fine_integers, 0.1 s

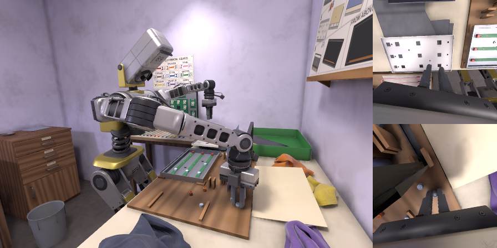R 550 -255 29, 0 0 -100, 93 -36 0, 14. L 359 360 203, 0 0 -100, -36 -93 0, 18. Base. Camera 550 -805 401, -28 94 -20, 96 28 -4
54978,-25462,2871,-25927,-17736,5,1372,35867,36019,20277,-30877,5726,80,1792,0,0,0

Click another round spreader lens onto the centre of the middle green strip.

53083,-25214,4786,-25487,-18465,-206,0,35858,36007,20302,-30877,5726,77,1792,4,1,4
